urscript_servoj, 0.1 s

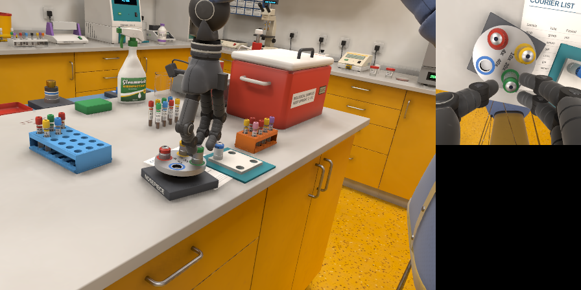R joints 131 17 -122 122 -55 24 -75, 602 3 104, -1 0 -100, -7 -100 0, 28, tips 0 -26 176, 15 24 178, -15 24 178. Torso joints 618. Base. Camera 298 658 380, 34 -87 -36, -91 -40 10
servoj([2.2856, 0.2927, -2.1274, 2.1236, -0.9545, 0.4244, -1.3022])
rq_move(208)
set_thumb([0.000, -0.026, 0.176])
set_index([0.015, 0.024, 0.178])
set_middle([-0.015, 0.024, 0.178])
set_torso([0.618])
set_base([0.000, 0.000, 0.0000])

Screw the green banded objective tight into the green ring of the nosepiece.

servoj([2.3114, 0.2792, -2.1591, 2.1262, -0.9147, 0.4345, -1.7107])
set_index([0.015, 0.025, 0.178])
set_middle([-0.015, 0.024, 0.177])
